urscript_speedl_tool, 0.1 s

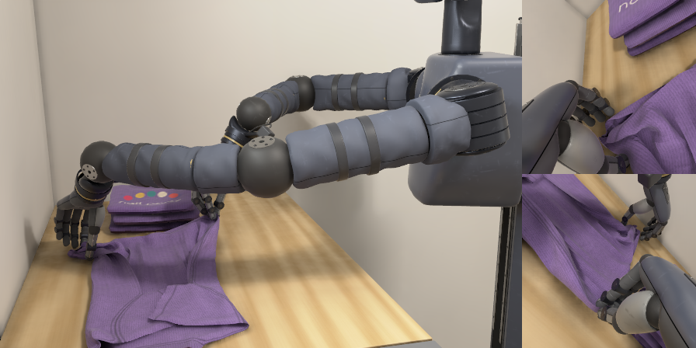R -106 365 1197, 1 100 0, -91 1 -41, 0, tips 14 41 125, 22 50 126, 5 50 125, -13 47 121, -27 49 109. L -352 406 1115, -17 99 -4, 49 5 -87, 53, tips 15 -13 124, 21 -81 126, 4 -80 126, -13 -81 122, -27 -83 110. Base. Camera 1226, 0 23 97, 100 2 0

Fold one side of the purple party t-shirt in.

speedl(in_tool([0.000, 0.000, 0.000, 0.00, 0.00, 0.00]), a=5) # right
rq_move(254) # right
set_thumb([0.000, 0.000, 0.000]) # right
set_index([0.000, 0.000, 0.000]) # right
set_middle([0.000, 0.000, 0.000]) # right
set_ring([0.000, 0.000, 0.000]) # right
set_little([0.000, 0.000, 0.000]) # right
speedl(in_tool([0.000, 0.001, 0.014, 0.00, 0.00, 0.00]), a=5) # left
rq_move(116) # left
set_thumb([0.000, 0.000, 0.000]) # left
set_index([0.000, 0.000, 0.000]) # left
set_middle([0.000, 0.000, 0.000]) # left
set_ring([0.000, 0.000, 0.000]) # left
set_little([0.000, 0.000, 0.000]) # left
set_base([0.000, 0.000, 0.00])
